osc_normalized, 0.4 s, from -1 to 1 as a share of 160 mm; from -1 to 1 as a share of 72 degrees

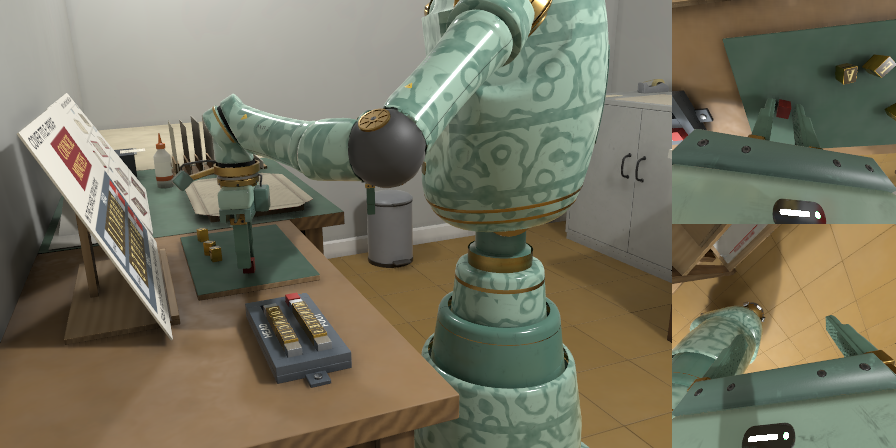R 250 -442 745, 0 1 -100, -1 -100 -1, 110. L 461 253 856, 0 0 -100, 4 -100 0, 26. Base. Camera 270 1151 1181, 5 -95 -29, -100 -3 -5

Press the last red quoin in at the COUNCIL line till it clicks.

[0.000, 0.000, 0.000, 0.000, 0.000, 0.000, -1.00, -0.004, 0.000, 0.027, -0.004, -0.003, 0.000, 1.00, 0.000, 0.000, 0.000]
